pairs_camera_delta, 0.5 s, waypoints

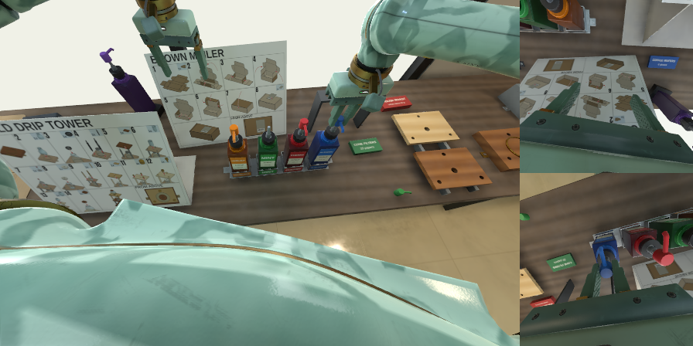R 203 -136 448, 0 43 90, -100 7 -4, 21. L -192 -263 450, 0 43 90, -99 -9 5, 90. Base. Camera 565, 0 -43 -90

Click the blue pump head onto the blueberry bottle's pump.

R: position x=+0 y=+1 z=+2 rotation rx=+0.0 ry=+0.1 rz=+0.0 grip=+15 | L: position x=+0 y=+0 z=+0 | base forward=+0 left=+0 turn_left=+0.0
